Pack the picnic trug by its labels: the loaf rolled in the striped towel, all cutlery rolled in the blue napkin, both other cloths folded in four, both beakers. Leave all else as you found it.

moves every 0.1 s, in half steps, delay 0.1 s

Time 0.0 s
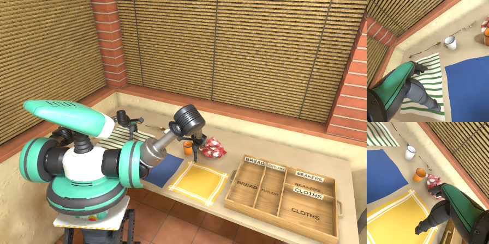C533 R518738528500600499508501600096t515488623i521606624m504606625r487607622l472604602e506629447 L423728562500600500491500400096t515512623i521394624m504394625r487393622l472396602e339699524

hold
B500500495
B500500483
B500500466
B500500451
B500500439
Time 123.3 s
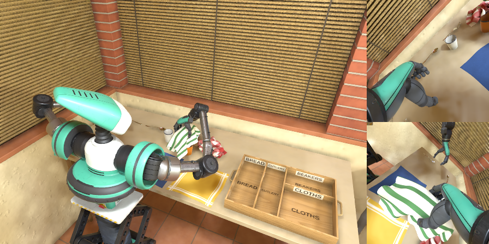C533 R499719551499600500410499543064t517505624i521585625m504584625r487584621l472582609e527708470 L402733598500600500442500419069t515495624i521411625m504411625r487410622l472408608e316660538

B499497500
hold
hold
B500498500
B500496500
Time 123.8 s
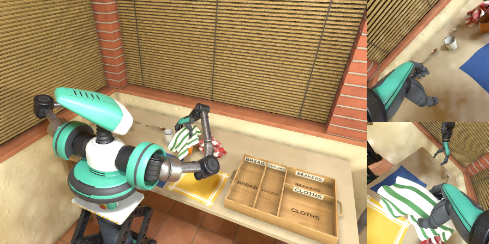C533 R500719550499600500410499543064t517505624i521585625m504584625r487584621l472582609e528708469 L403733597500600500442500419069t515495624i521411625m504411625r487410622l472408608e317660537

B500494500
B499493500
B499491500
B499491500
B499490500
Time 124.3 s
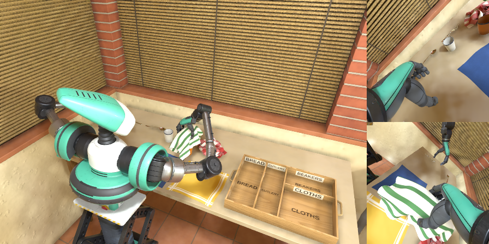C533 R504719549499600500410499543064t517505624i521585625m504584625r487584621l472582609e531708467 L407733595500600500442500419069t515495624i521411625m504411625r487410622l472408608e321660535

B499490500
B499489501
B499490501
B499490500
B499490500
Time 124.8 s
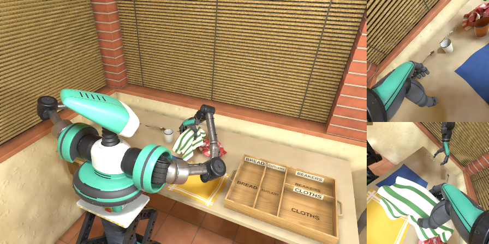C533 R508719546499600500410499543064t517505624i521585625m504584625r487584621l472582609e535708465 L411733593500600500442500419069t515495624i521411625m504411625r487410622l472408608e325660533

B499491500
B500493500
B500494500
B500495500
B499497500
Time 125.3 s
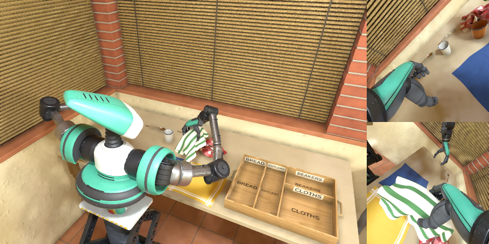C533 R511719544499600500410499543064t517505624i521585625m504584625r487584621l472582609e539708463 L414733591500600500442500419069t515495624i521411625m504411625r487410622l472408608e328660531

hold
B500499500
B500498500
B500496500
B500495500
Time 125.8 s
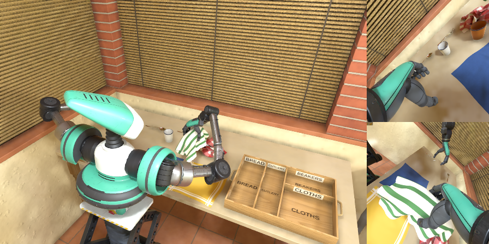C533 R512719544499600500410499543064t517505624i521585625m504584625r487584621l472582609e540708462 L415733590500600500442500419069t515495624i521411625m504411625r487410622l472408608e330660530

B499493500
B499492500
B499491500
B499490500
B499489500
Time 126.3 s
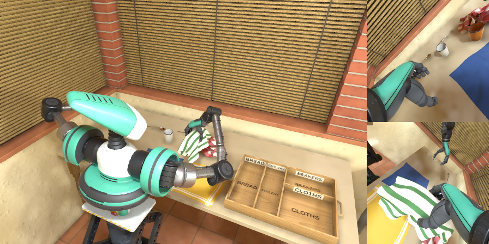C533 R516719541499600500410499543064t517505624i521585625m504584625r487584621l472582609e544708460 L419733588500600500442500419069t515495624i521411625m504411625r487410622l472408608e333660527

B499490500
B499490500
B499490501
B499490501
B499491500
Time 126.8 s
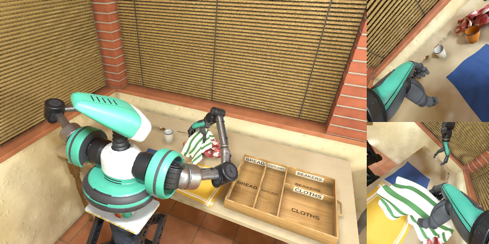C533 R520719539499600500410499543064t517505624i521585625m504584625r487584621l472582609e547708458 L423733585500600500442500419069t515495624i521411625m504411625r487410622l472408608e337660525

B500492500
B500494500
B499496500
B499497500
hold
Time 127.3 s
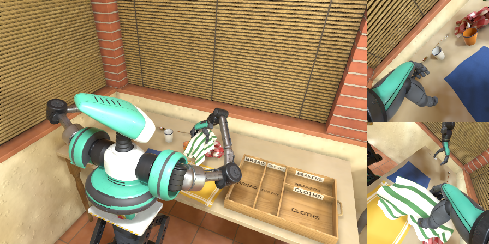C533 R523719537499600500410499543064t517505624i521585625m504584625r487584621l472582609e551708456 L426733583500600500442500419069t515495624i521411625m504411625r487410622l472408608e340660523

hold
B500498500
B500496500
B500495500
B499494500
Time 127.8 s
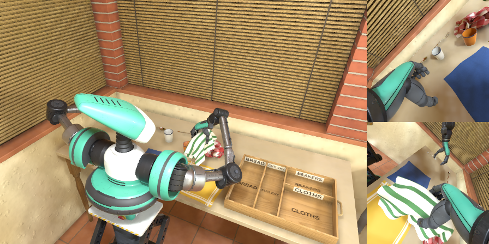C533 R524719537500600500410499543064t517505624i521585625m504584625r487584621l472582609e552708455 L427733583500600500442500419069t515495624i521411625m504411625r487410622l472408608e341660523

B499492500
B499490500
B499490500
B499490500
B499490500
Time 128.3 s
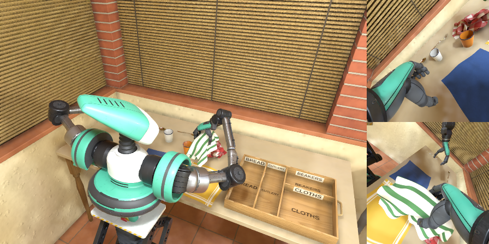C533 R528719534499600500410499543064t517505624i521585625m504584625r487584621l472582609e555708453 L431733580500600500442500419069t515495624i521411625m504411625r487410622l472408608e345660520

B499489500
B499489500
B499490500
B499491500
B500492500
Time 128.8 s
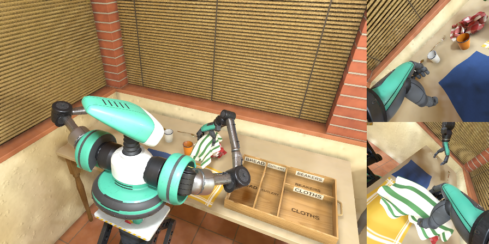C533 R532719531499600500410499543064t517505624i521585625m504584625r487584621l472582609e560708450 L435733578500600500442500419069t515495624i521411625m504411625r487410622l472408608e349660517

B500494501
B499495500
B499496500
hold
hold
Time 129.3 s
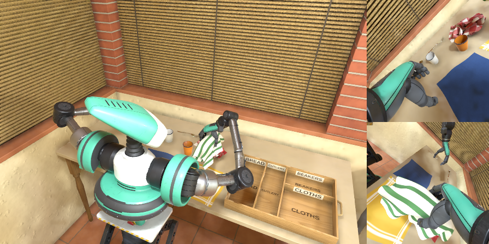C533 R535719530499600500410499543064t517505624i521585625m504584625r487584621l472582609e563708449 L438733576500600500442500418069t515495624i521411625m504411625r487410622l472408608e352660516

B500498500
B500495500
B499493500
B499491500
B499488500
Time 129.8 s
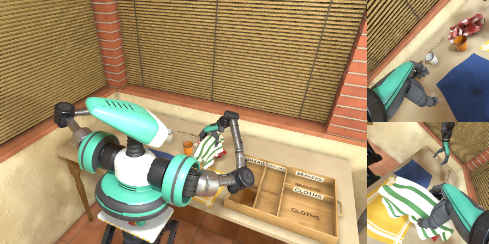C533 R537719529499600500410499543064t517505624i521585625m504584625r487584621l472582609e565708447 L440733575500600500442500418069t515495624i521411625m504411625r487410622l472408608e355660514

B499486500
B499485500
B499485500
B498484501
B498483501
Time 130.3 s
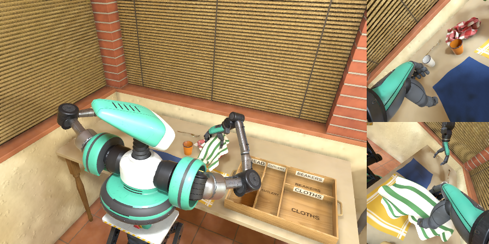C533 R544719525499600500410499543064t517505624i521585625m504584625r487584621l472582609e572708443 L446733571500600500442500418069t515495624i521411625m504411625r487410622l472408608e361660510

B498482500
B498483500
B499484500
B499486500
B499487500
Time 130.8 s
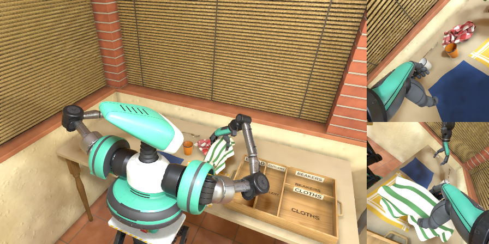C533 R550719521499600500410499543064t517505624i521585625m504584625r487584621l472582609e578708440 L453733567500600500442500418069t515495624i521411625m504411625r487410622l472408608e367660507

B499489500
B499491500
B499494500
B500496500
hold
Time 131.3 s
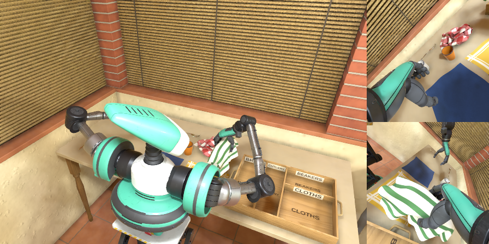C533 R555719518499600500410499543064t517505624i521585625m504584625r487584621l472582609e583708437 L458733564500600500442500418069t515495624i521411625m504411625r487410622l472408608e372660504

hold
hold
hold
hold
hold
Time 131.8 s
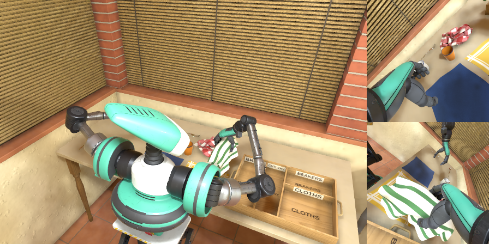C533 R555719518499600500410499543064t517505624i521585625m504584625r487584621l472582609e583708437 L458733564500600500442500418069t515495624i521411625m504411625r487410622l472408608e372660504

hold
hold
hold
hold
hold
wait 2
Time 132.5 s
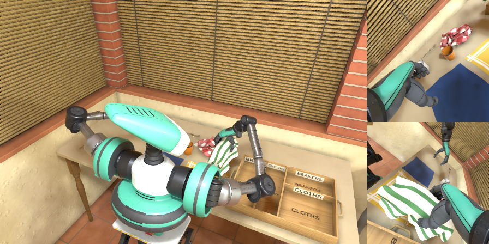C533 R555719518499600500410499543064t517505624i521585625m504584625r487584621l472582609e583708437 L458733564500600500442500418069t515495624i521411625m504411625r487410622l472408608e372660504

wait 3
L496498501
L487496506500498500500
L478494513502494500500
L467490517502490500500e482508485
L458490520502490498500e477514480
L450490520502488498500e475520478
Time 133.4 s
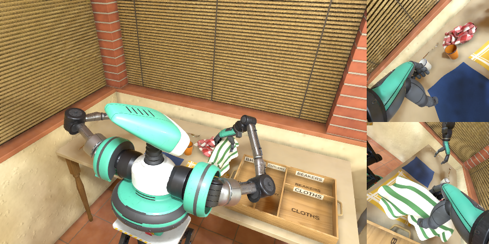C533 R555719518499600500410499543064t517505624i521585625m504584625r487584621l472582609e583708437 L452731567500600501446501416069t515495624i521411625m504411625r487410622l472408608e368662501

L446492520500488498500e472528475
L445492518499486496500e473536476
L449498516497486495500e473540476
L453504513497488493500e477548476
L464508509495492493500
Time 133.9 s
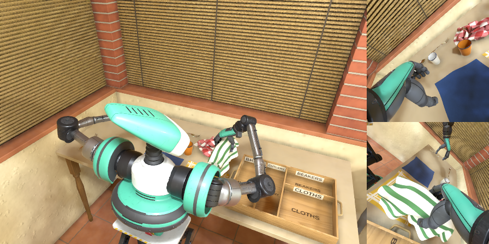C533 R555719518499600500410499543064t517505624i521585625m504584625r487584621l472582609e583709437 L440730572504600501456503410069t515495624i521411625m504411625r487410622l472408608e363670495

L481512503493496491500
L496520499491498491500e499572494
L517522495492504489500e508578503
L542518492492510489500e518578513
L563516488492516489500e529572523
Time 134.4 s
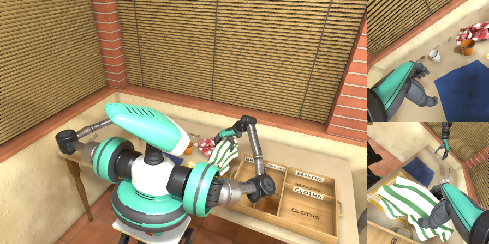C533 R555719518499600500410499543064t517505624i521585625m504584625r487584621l472582609e583708437 L437733572512599496459501409069t515495624i521411625m504411625r487410622l472408608e360687493

L583506487494522489500e541568533
L598500481493526491500e552560541
L609490477497530491500e560550546
L616480472501534494500e565536549
L619472466503536496500e571524552
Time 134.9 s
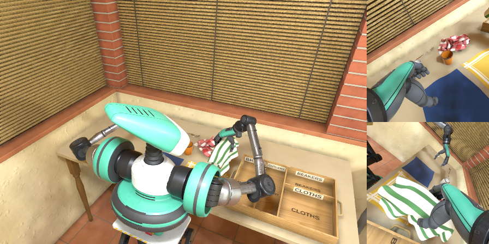C533 R555719518500600500410499543064t517505624i521585625m504584625r487584621l472582609e583708437 L459735568519597486441500419069t515495624i521411625m504411625r487410622l472408608e372704502

L618464460506538501500e575512552
L610462457510538504500e575502550
L602458455512536504500e572492546
L592458456513534506500e568482541
L582460456513532506500e563478534
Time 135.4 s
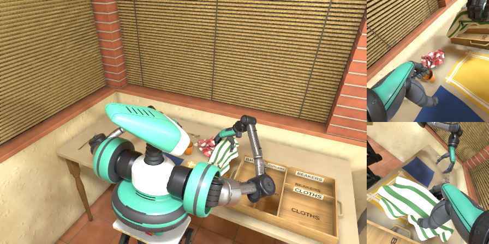C533 R555719518499600500410499543064t517505624i521585625m504584625r487584621l472582609e583709437 L491725557512598487416503446069t515495624i521411625m504411625r487410622l472408608e395706517

L569464458513530506500e558474529
L557468462513526508500e551474524
L546472467513520508500e544476519
L535478473511516506500e534480514
L525484480510512504500e523484510
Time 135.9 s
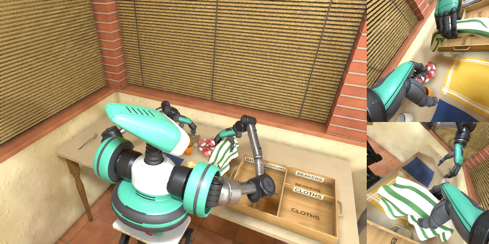C533 R555719518499600500410499543064t517505624i521585625m504584625r487584621l472582609e583708437 L507717548502600497405501468069t515495624i521411625m504411625r487410622l472408608e408699524

L514490488506508503500e515488506
L507494493
L502496498
hold
hold
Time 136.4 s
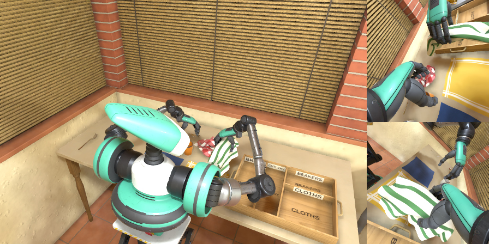C533 R555719518499600500410499543064t517505624i521585625m504584625r487584621l472582609e583708437 L510715546500600500404500472069t515495624i521411625m504411625r487410622l472408608e410698524

hold
R507504495
R514510488
R523516483
R529518480
R534524477
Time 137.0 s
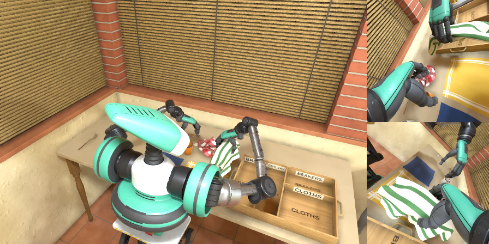C533 R558721516499600500410499543064t517505624i521585625m504584625r487584621l472582609e584709434 L510715546500600500404500472069t515495624i521411625m504411625r487410622l472408608e410698524

R539526474500502498500
R539528474
R536528475
R530534478498500500500
R523538483
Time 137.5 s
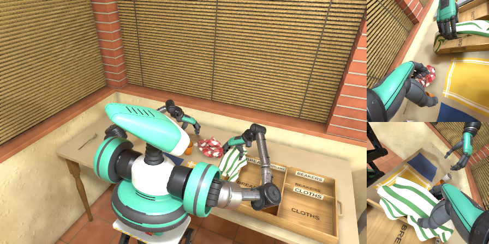C533 R567728510500600501410500544064t517505624i521585625m504584625r487584621l472582609e586711426 L510715546500600500404500472069t515495624i521411625m504411625r487410622l472408608e410698524

R514544488
R509548491
R505552493
R505552493
R509550493
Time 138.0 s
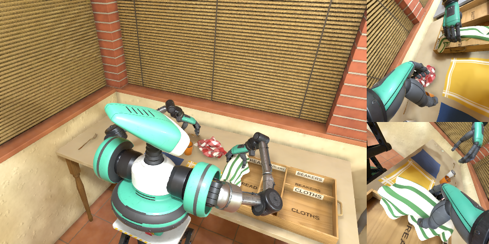C533 R571741507500600500410500544064t517505624i521585625m504584625r487584621l472582609e586714420 L510715546500600500404500472069t515495624i521411625m504411625r487410622l472408608e410698524

R513548492
R520542487
R529536484
R535532481
R540528480
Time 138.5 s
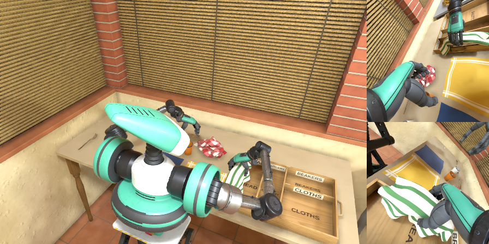C533 R576753504500600500410500544064t516505624i521585625m504584625r487584621l472582609e585717417 L510715546500600500404500472069t515495624i521411625m504411625r487410622l472408608e410698524

R540522480
R538516480
R533512483500500498500
R531510485
R522506487
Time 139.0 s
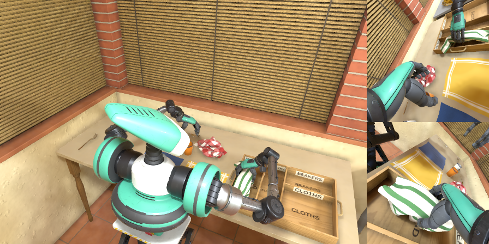C533 R586759499500600500410500544064t516505624i521585625m504584625r487584621l472582609e586717413 L510715546500600500404500472069t515495624i521411625m504411625r487410622l472408608e410698524

R516504490
hold
R502498498
R500498500
hold
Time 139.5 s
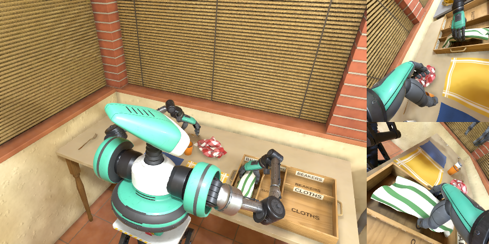C533 R589760497500600500410500544064t516505624i521585625m504584625r487584621l472582609e586716412 L510715546500600500404500472069t515495624i521411625m504411625r487410622l472408608e410698524

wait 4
R498502500
R498506500
R498508498
R498510498
R498510498
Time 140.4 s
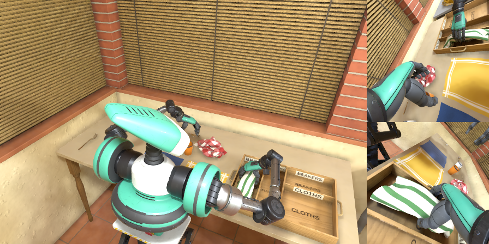C533 R589761497500600500410500544064t516505624i521585625m504584625r487584621l472582609e586717412 L510715546500600500404500472069t515495624i521411625m504411625r487410622l472408608e410698524

R498510498
R498510498
R498510500
R498510500
R498510498
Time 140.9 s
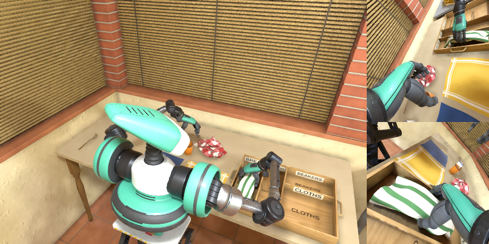C533 R589764497500600500410500544064t516505624i521585625m504584625r487584621l472582609e585718412 L510715546500600500404500472069t515495624i521411625m504411625r487410622l472408608e410698524

R498510498500502500500
R498510498
R498510500
R498512500
R498512498
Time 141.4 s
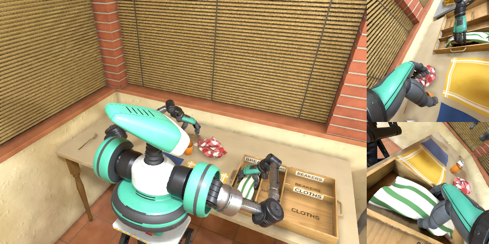C533 R588767497500600500410500544064t516505624i521585625m504584625r487584621l472582609e585718411 L510715546500600500404500472069t515495624i521411625m504411625r487410622l472408608e410698524

R498510498
R498510498
R498510498
R498510498
R498510500
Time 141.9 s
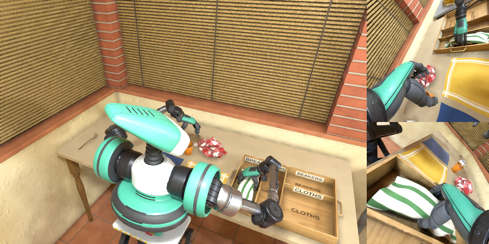C533 R588770496500600500410500544064t516505624i521585625m504584625r487584621l472582609e584719411 L510715546500600500404500472069t515495624i521411625m504411625r487410622l472408608e410698524

R498510500
R498510498
R498510498
R498510498
R500510498
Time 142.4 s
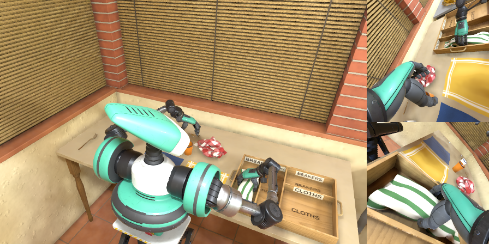C533 R588773496500600500410500544064t516505624i521585625m504584625r487584621l472582609e584720411 L510715546500600500404500472069t515495624i521411625m504411625r487410622l472408608e410698524

R500508500e502496498
R500498500
hold
hold
hold
